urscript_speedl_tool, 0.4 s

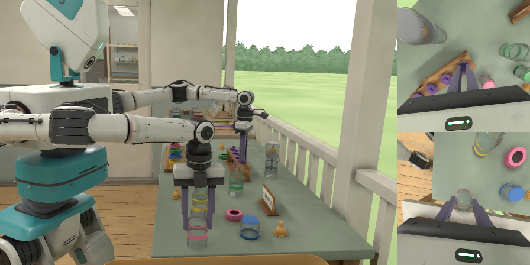R 7 425 785, 0 100 0, 99 0 13, 54. L 199 394 1308, 0 100 0, -37 0 -93, 14. Base. Camera 493, 0 21 98, 100 -2 0

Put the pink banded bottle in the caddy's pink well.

speedl(in_tool([-0.001, 0.002, -0.042, 0.00, 0.00, 0.00]), a=5) # right
rq_move(166) # right
speedl(in_tool([0.000, 0.000, -0.040, 0.00, 0.00, 0.00]), a=5) # left
rq_move(255) # left
set_base([0.000, 0.000, 0.000])
